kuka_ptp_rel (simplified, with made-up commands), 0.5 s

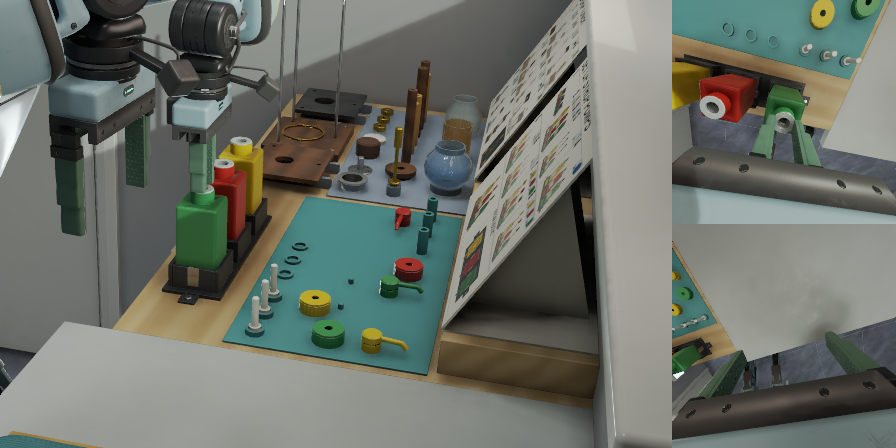R joints 139 53 -86 109 -70 106 -121, 443 -263 309, 0 0 -100, 0 -100 0, 110. L joints 133 40 -102 131 99 -81 95, 362 141 155, 0 0 -100, 10 -99 0, 24. Torso joints 407. Base. Camera 887 -1062 717, -24 87 -43, 95 30 6

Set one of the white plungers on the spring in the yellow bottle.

R: PTP_REL {A1 0.09, A2 0.00, A3 0.04, A4 -0.02, A5 0.05, A6 0.06, A7 0.01}
L: PTP_REL {A1 2.23, A2 -0.10, A3 0.25, A4 -0.77, A5 2.52, A6 -0.37, A7 -0.74}
L: GRIP(25.9)
